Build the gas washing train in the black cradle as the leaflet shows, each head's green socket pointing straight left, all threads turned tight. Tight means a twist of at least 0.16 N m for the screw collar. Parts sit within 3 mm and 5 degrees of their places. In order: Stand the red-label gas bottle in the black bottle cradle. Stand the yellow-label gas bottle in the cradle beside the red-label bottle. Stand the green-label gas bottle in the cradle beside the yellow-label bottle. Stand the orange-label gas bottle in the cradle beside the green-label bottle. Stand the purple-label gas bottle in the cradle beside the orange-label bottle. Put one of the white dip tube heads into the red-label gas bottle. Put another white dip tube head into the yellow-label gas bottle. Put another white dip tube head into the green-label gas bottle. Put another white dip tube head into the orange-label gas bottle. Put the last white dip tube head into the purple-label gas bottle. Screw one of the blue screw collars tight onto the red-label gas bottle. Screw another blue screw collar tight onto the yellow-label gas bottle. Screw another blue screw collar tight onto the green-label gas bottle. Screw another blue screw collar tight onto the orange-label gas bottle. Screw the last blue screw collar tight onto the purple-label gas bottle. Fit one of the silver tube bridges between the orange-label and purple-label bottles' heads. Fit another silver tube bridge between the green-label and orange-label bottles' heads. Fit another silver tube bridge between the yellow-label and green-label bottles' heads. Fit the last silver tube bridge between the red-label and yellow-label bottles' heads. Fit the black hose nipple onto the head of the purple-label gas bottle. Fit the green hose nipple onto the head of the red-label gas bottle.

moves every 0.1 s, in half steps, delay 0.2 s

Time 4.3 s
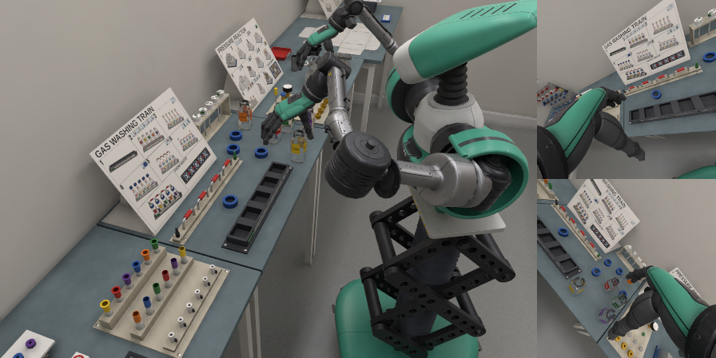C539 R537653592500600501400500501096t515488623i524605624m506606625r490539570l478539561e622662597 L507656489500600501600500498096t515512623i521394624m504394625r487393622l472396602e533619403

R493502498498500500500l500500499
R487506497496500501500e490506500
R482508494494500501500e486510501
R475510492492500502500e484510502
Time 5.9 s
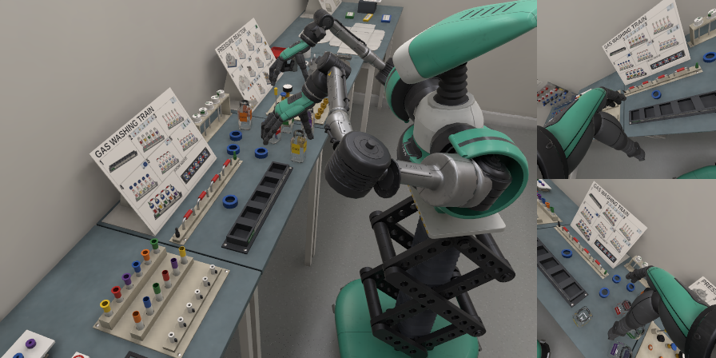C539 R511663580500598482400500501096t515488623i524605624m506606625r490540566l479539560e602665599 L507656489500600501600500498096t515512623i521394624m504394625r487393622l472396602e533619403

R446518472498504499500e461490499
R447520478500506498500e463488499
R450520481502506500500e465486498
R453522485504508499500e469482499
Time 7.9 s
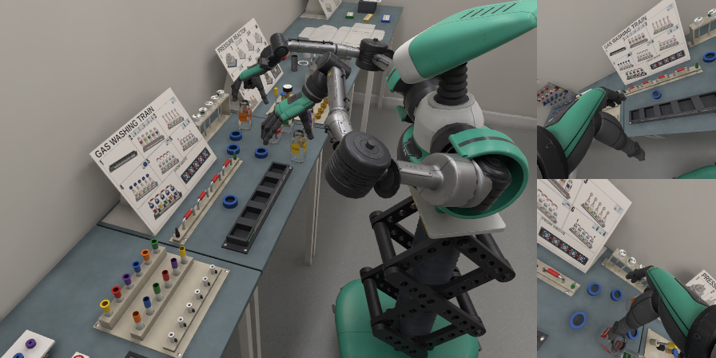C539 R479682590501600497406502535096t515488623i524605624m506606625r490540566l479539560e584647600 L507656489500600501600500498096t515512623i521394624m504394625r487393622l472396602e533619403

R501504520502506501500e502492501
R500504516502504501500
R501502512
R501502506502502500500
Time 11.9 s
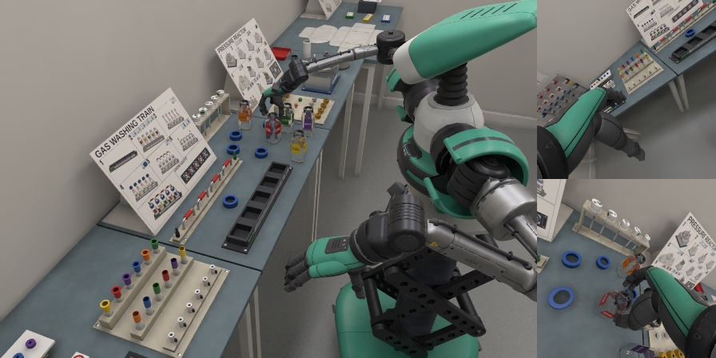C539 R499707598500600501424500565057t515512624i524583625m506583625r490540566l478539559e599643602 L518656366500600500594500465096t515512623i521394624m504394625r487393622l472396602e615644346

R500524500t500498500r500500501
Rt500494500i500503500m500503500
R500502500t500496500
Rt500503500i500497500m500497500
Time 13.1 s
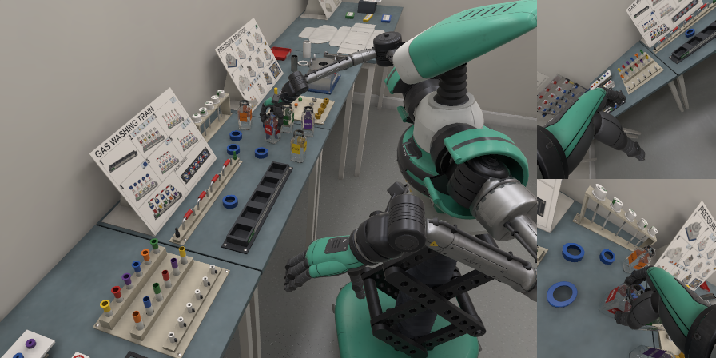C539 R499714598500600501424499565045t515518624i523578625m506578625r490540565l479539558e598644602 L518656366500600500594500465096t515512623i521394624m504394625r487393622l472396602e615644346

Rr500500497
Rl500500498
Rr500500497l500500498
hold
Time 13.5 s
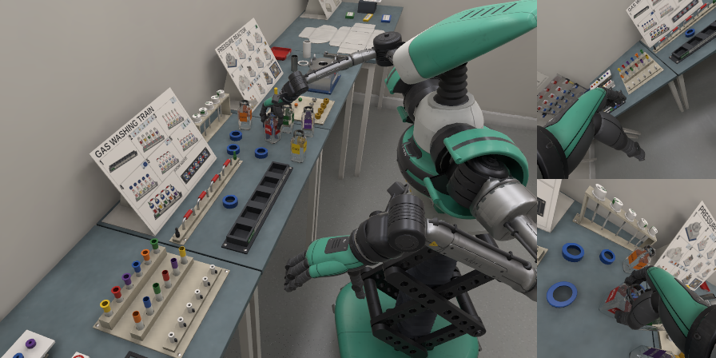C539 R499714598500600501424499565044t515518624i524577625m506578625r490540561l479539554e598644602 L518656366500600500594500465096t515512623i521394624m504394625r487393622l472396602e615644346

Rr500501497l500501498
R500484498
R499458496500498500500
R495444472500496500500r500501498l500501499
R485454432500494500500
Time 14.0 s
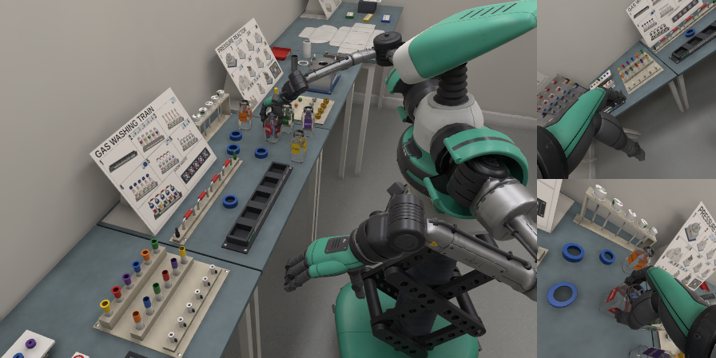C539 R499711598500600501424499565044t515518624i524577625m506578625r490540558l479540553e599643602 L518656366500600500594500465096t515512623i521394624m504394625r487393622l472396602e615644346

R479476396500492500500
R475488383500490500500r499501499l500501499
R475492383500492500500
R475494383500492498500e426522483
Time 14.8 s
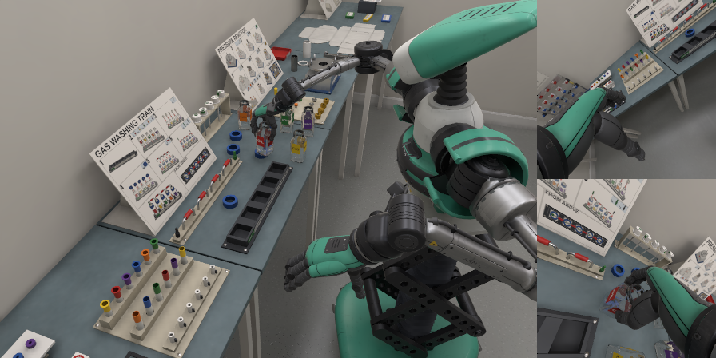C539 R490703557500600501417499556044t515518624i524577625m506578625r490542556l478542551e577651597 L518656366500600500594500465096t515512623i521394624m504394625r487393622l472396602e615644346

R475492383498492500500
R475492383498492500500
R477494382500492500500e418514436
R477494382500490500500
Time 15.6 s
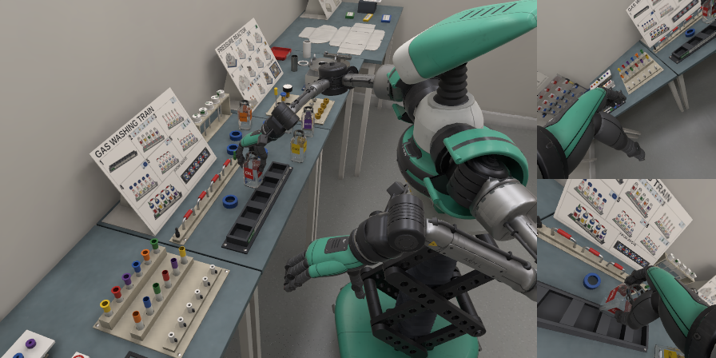C539 R481701510500600500411500546044t515518624i524577625m506578625r490542556l478542551e546659572 L518656366500600500594500465096t515512623i521394624m504394625r487393622l472396602e615644346

R477492382500490500500e450496405
R477494382500490500500e457498401
R478494384499492502500e465496399
R479494388499492502500e473494398
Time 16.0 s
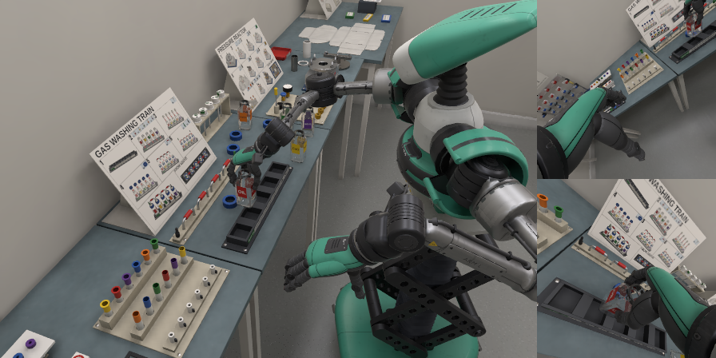C539 R476700486501600501409500540044t515518624i524577625m506578625r490542556l478542551e535658553 L518656366500600500594500465096t515512623i521394624m504394625r487393622l472396602e615644346

R482504412e484496419
R489524449500496500500
R496532484
R500518500498498500500
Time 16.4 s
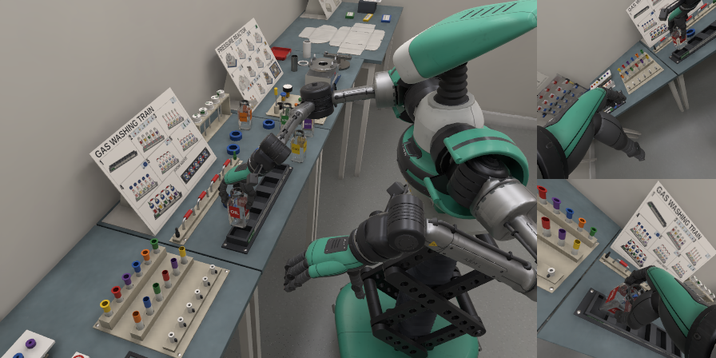C539 R472701468500600501407500537044t515518624i524577625m506578625r490542556l478542551e532658536 L518656366500600500594500465096t515512623i521394624m504394625r487393622l472396602e615644346

hold
R500498502
hold
hold
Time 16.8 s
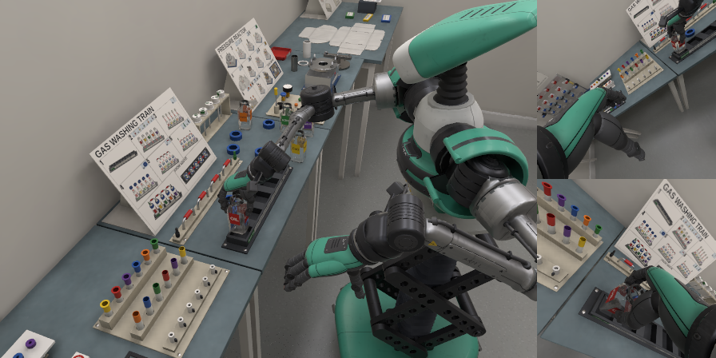C539 R472704468500600500407500536044t515518624i524577625m506578625r490542556l478542551e532659537 L518656366500600500594500465096t515512623i521394624m504394625r487393622l472396602e615644346

hold
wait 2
R504512501501500504500
R507524502501498506500
R507534502
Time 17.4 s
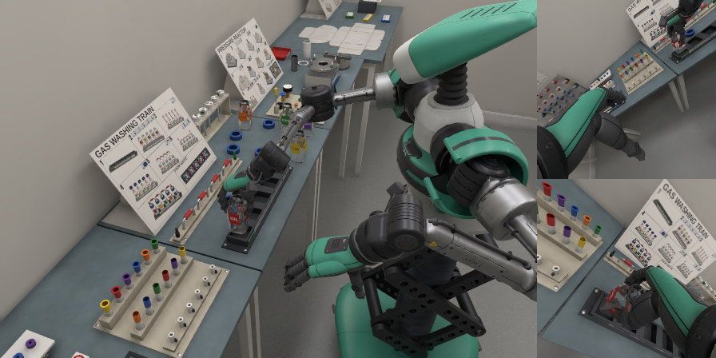C539 R472704468500600500407500536044t515518624i524577625m506578625r490542556l478542551e532660537 L518656366500600500594500465096t515512623i521394624m504394625r487393622l472396602e615644346

R503530503
R499534504
R497528503t502522495i499489498m500490498r500501500
R498516500500500502500t500508499i500496499m500497499
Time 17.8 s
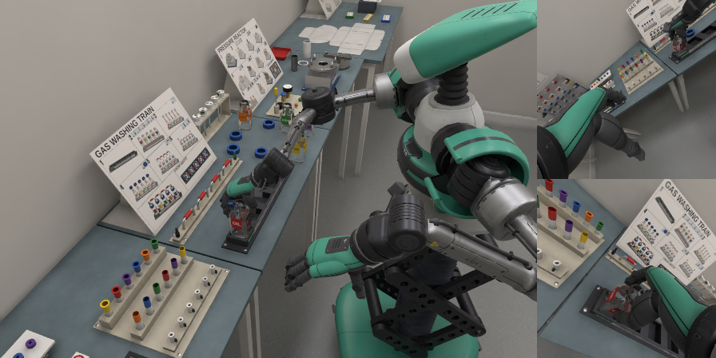C539 R473710468498600500406498535044t515517624i524576625m506577625r490542556l478542551e533663538 L518656366500600500594500465096t515512623i521394624m504394625r487393622l472396602e615644346

Rt499500500i500501500m500501500r500499500
Rt500499500i500502500m500502500r500499500
Rt500499500i500502500m500502500
R500504500t500499500i500502500m500503500
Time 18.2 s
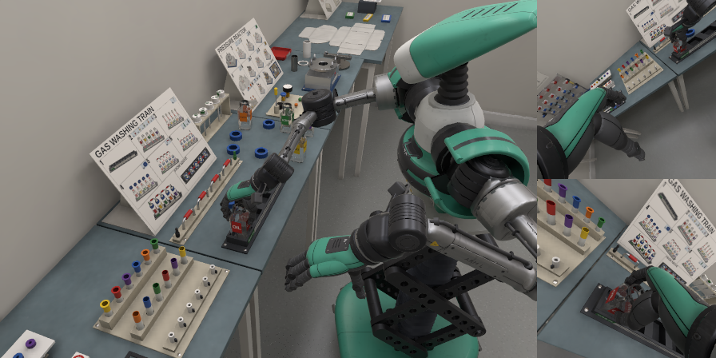C539 R473712468497600500406497535047t515515624i524578625m506578625r490542556l478542551e533664538 L518656366500600500594500465096t515512623i521394624m504394625r487393622l472396602e615644346

Rt500494500i500505500m500506500r500500501l500499501
Rt500493500r500499504
Rt500495500m500503500r500501505l501498505
Rt500499500r500499506l501499503
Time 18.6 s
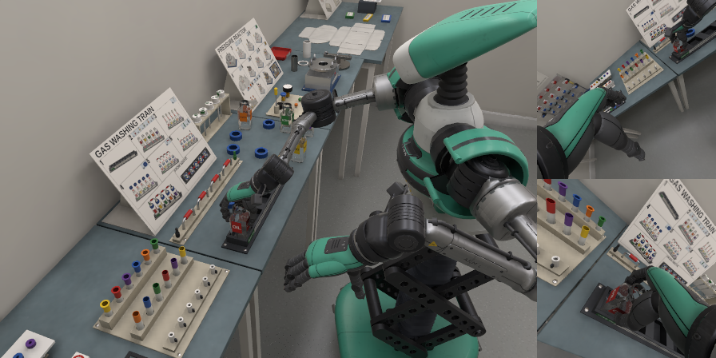C539 R473713468497600500406497535055t515512624i524581625m506582625r490541557l478541551e533664538 L518656366500600500594500465096t515512623i521394624m504394625r487393622l472396602e615644346

Rt500501500i500501500l501499506
Rr500500502
Rt500501500r500500502l500499504
Rr500500502l500500502
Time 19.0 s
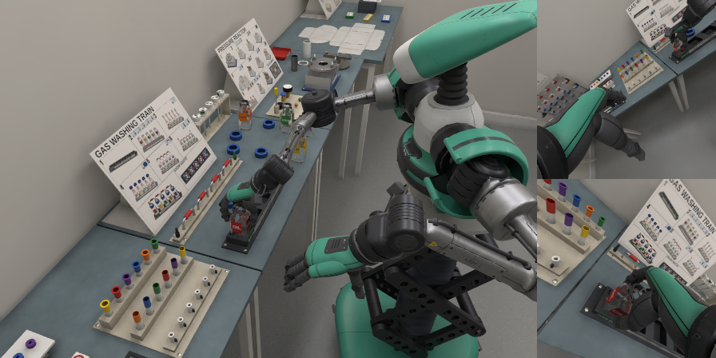C539 R473713468497600500406497535060t515509624i524583625m506584625r490540563l479540557e533664538 L518656366500600500594500465096t515512623i521394624m504394625r487393622l472396602e615644346

Rr500500502
Rr500500502
R500486502t500497500i500503500m500503500
R501460506
R504440526e496472526
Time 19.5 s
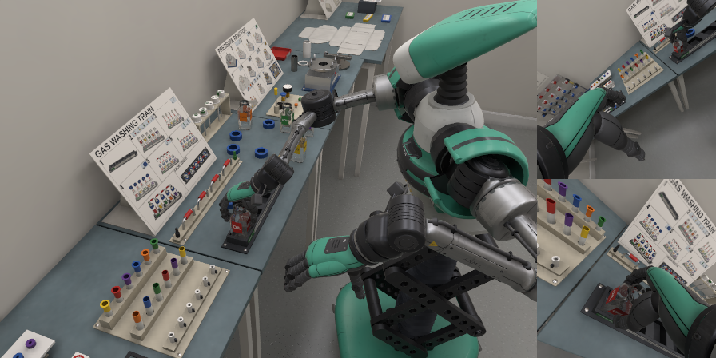C539 R473713468497600500406497535060t515509624i524584625m506584625r490540566l478539560e533664538 L518656366500600500594500465096t515512623i521394624m504394625r487393622l472396602e615644346

R509434553501502498500t500499500e500468551
R514446583e510476576
R517466601500502498500e523488591
R519482611500502500500e535494599
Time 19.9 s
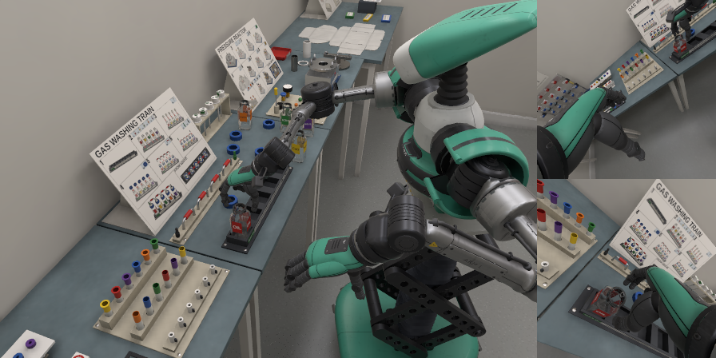C539 R475701477497600501407497536065t515507624i524586625m506587625r490540566l478539560e533659547 L518657366500600500594500465096t515512623i521394624m504394625r487393622l472396602e615644346

R520490613500504498500e542494597
R521490612
R525490609
R531490608501502498500
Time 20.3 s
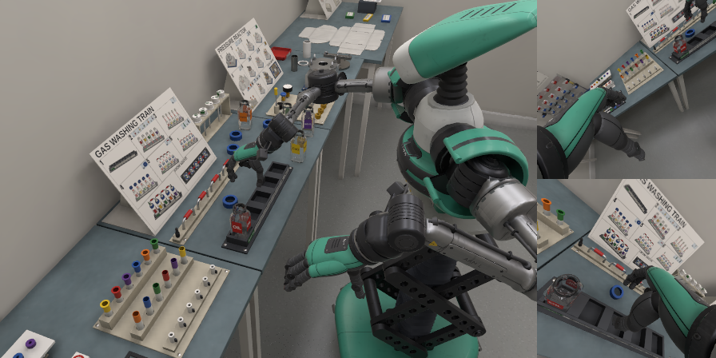C539 R479698500498600500407498538065t515507624i524586625m506587625r490540566l478539560e542657566 L518656366500600500594500465096t515512623i521394624m504394625r487393622l472396602e615644346

R538492606
R544490604500502500500e577480580
R550490601500502500500e585476576
R555488600500504498500e591476568
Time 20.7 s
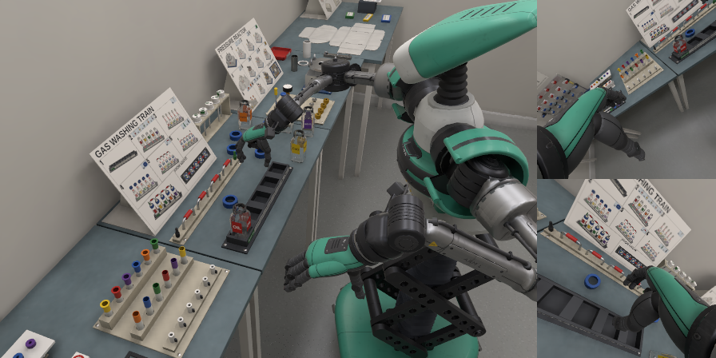C539 R486696521498600501408498539065t515507624i524586625m506587625r490540566l478539560e556655584 L518656366500600500594500465096t515512623i521394624m504394625r487393622l472396602e615644346

R563490596e600474562
R568490590e608468556
R573490587500502500500
R574490585
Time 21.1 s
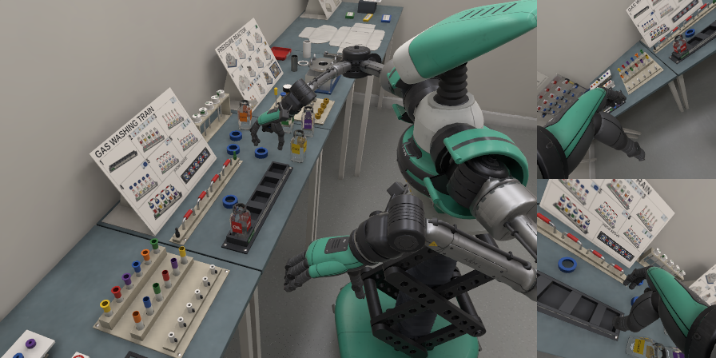C539 R498694540499600500408499540065t515507624i524586625m506587625r490540566l478539560e576650597 L518656366500600500594500465096t515512623i521394624m504394625r487393622l472396602e615644346

R576490584501502498500
R576492582501502498500
R576492582500504498500
R561504565
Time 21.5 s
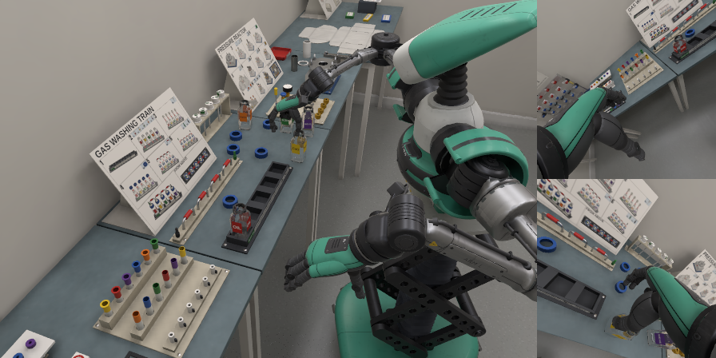C539 R513692557499600501409499541065t515507624i524586625m506587625r490540566l478539560e602641602 L518656366500600500594500465096t515512623i521394624m504394625r487393622l472396602e615644346

R536522538
R512530514
hold
R498506500
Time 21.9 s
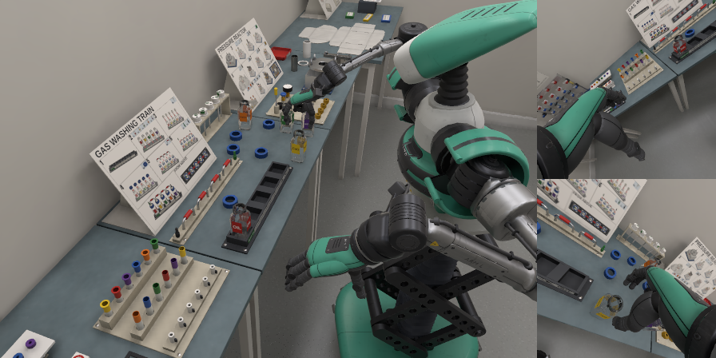C539 R522695566499600500409499543065t515507624i524586625m506587625r490540566l478539560e616636601 L518656366500600500594500465096t515512623i521394624m504394625r487393622l472396602e615644346

hold
hold
hold
hold
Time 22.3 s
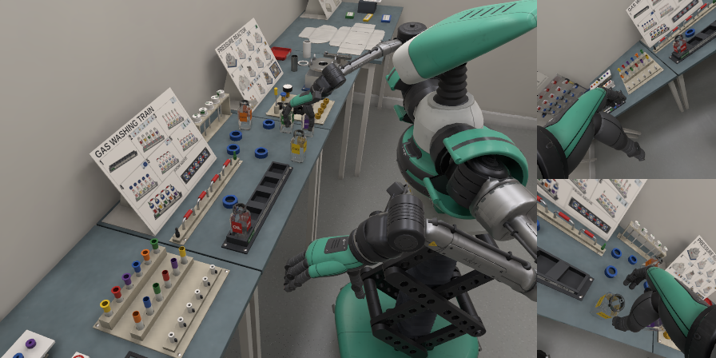C539 R522696566500600500410500543065t515507624i524586625m506587625r490540566l478539560e616636601 L518656366500600500594500465096t515512623i521394624m504394625r487393622l472396602e615644346

R498520500t500504500i500497500m500497500
R500544500500502500500i500498500m500499500
R500566502t501513500i500493500m500494500r500500498l500500498
R500572502t500503500i500497500m500497500r500499500l501500500
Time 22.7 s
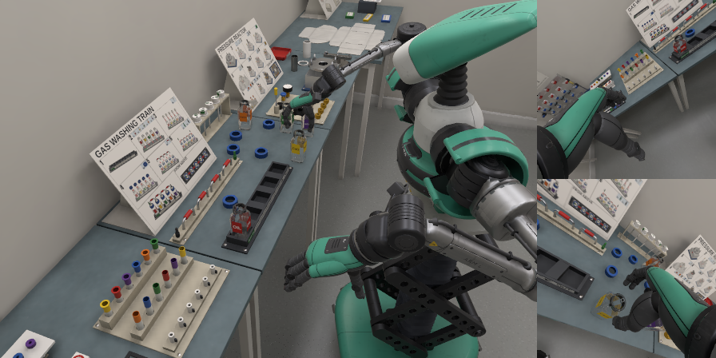C539 R521700566500600500410500543061t515509624i524585625m506585625r490540566l478539560e615636601 L518656366500600500594500465096t515512623i521394624m504394625r487393622l472396602e615644346

R500564502t500509500i500495500m500495500r500500499l501500499
R500546500t499496500i500501500m500499500r500500501l500500501
R500524500i500501500
Rt500495500m500501500
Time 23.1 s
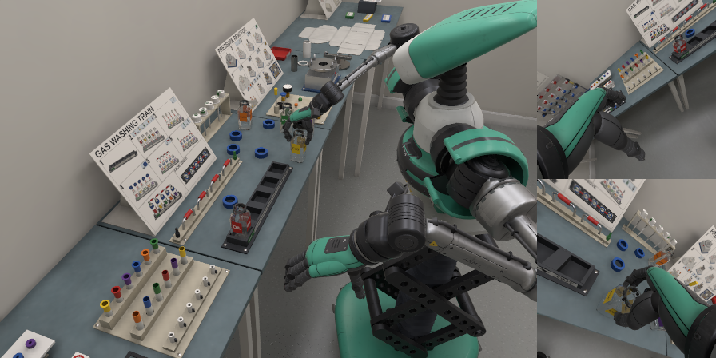C539 R522713566500600500410500543049t515516624i524580625m506581625r490540565l479539559e611638602 L518656366500600500594500465096t515512623i521394624m504394625r487393622l472396602e615644346

R500500500
Rt500503500i500497500m500498500
Rt500506500i500495500m500495500
Ri500495500
Rt500505500i500495500m500495500
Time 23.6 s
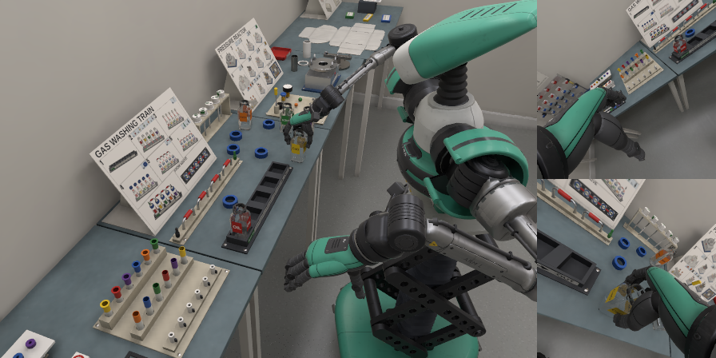C539 R522714566500600500410500543053t515513624i524580625m506580625r490540566l478539560e611638602 L518656366500600500594500465096t515512623i521394624m504394625r487393622l472396602e615644346

Ri500498500m500498500
Rt501516497i499494499m500494498r500500498l501500498
Rt502527494i499489498m500489497r500500497
Rt502529493i499487498m500487497l501500497
Rt502529493i499484497m500485496r500500497
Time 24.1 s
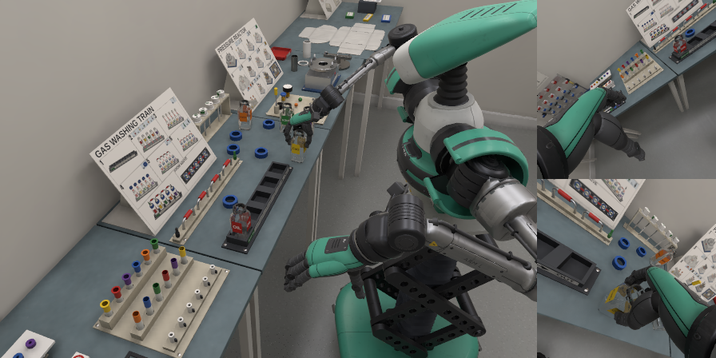C539 R522714566500600500410500544045t515517624i524577625m506577625r490540564l479539558e611638602 L518656366500600500594500465096t515512623i521394624m504394625r487393622l472396602e615644346

Rr500500497l501500498
Rr500500497l500500498
Rr500500497l500500498
hold
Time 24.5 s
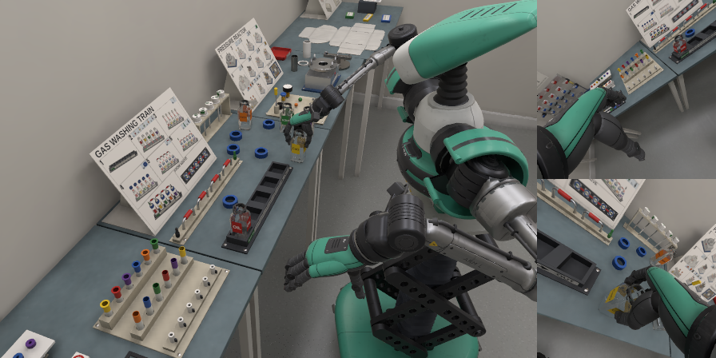C539 R522714566500600500410500544044t515517624i524576625m507576625r490540560l479540555e611638602 L518656366500600500594500465096t515512623i521394624m504394625r487393622l472396602e615644346

Ri498486497r500501497l500501498
R500484500
R500458500
R492436485t503530492r499501498l500501498
R480430460
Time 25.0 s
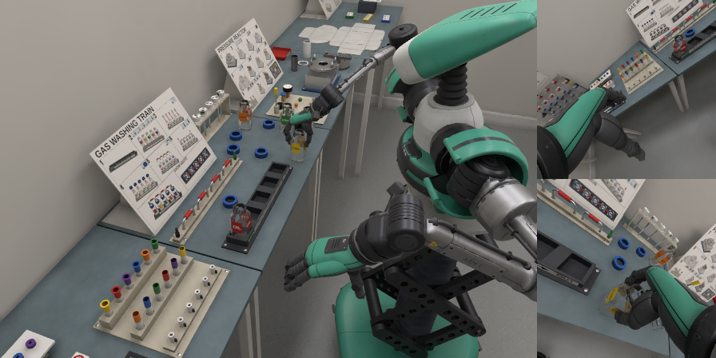C539 R521711566500600500410500544044t515517624i523576625m507576625r490541558l479540553e612637601 L518656366500600500594500465096t515512623i521394624m504394625r487393622l472396602e615644346

R464446431500498498500
R453472411500496498500r500502499
R446492400500496500500
R446498396500496500500e364550476
